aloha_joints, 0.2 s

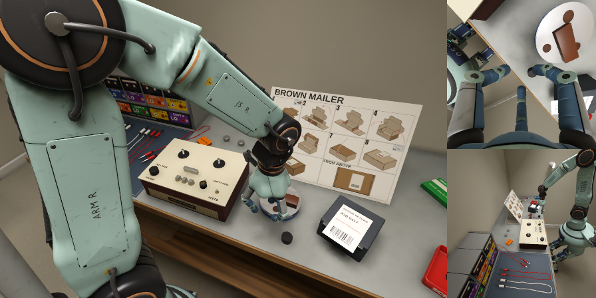R joints 36 0 130 9 44 27, 251 -188 936, -1 2 -100, 34 -94 -2, 44, tips 0 -30 147, 26 15 146, -26 15 147. Torso joints 210. Base. Camera -108 -242 1454, 69 31 -65, 33 -94 -8
[0.632, -0.009, 2.271, 0.164, 0.760, 0.477, 0.31, 0.000, -0.030, 0.147, 0.026, 0.015, 0.146, -0.026, 0.015, 0.147, 0.210, 0.000, 0.000, 0.000]

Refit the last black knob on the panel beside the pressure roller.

[0.734, 0.107, 2.240, 0.192, 0.681, 0.415, 0.31, 0.000, -0.030, 0.146, 0.026, 0.015, 0.147, -0.026, 0.015, 0.147, 0.210, 0.000, 0.000, 0.000]
